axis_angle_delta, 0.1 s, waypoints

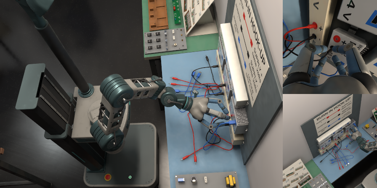R 628 -64 190, 88 -21 -42, 29 -46 84, 29, tips 0 -24 158, 24 0 157, 0 23 157, -28 0 159. Base. Camera 469 -580 1377, -15 48 -87, 99 3 -16

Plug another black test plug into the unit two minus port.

position: -0.8 -0.3 -0.4; rotation: -0.05 -0.76 0.64 10.5; gripper: 2.8; thumb: 0.0 0.0 0.0; index: 0.0 0.0 0.0; middle: 0.0 -0.1 0.0; ring: 0.4 0.0 -0.2
base: 0.0 0.0 0.0
